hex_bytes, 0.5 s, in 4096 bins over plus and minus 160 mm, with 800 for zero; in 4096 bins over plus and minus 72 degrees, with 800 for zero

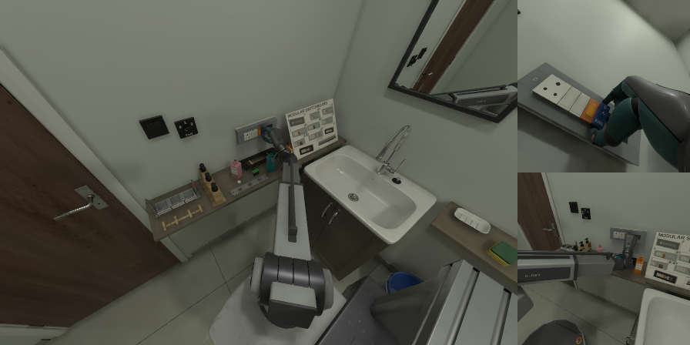R 25 557 868, -65 10 75, -5 -99 9, 29, tips 14 11 122, 15 79 123, 7 32 72, -8 29 66, -17 31 58. Base. Camera 770, 0 72 69, 100 0 0

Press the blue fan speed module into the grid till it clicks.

8247F76FE7F5800801A608058108008078047FC7F382988A7FE81C8627F781285F800800800
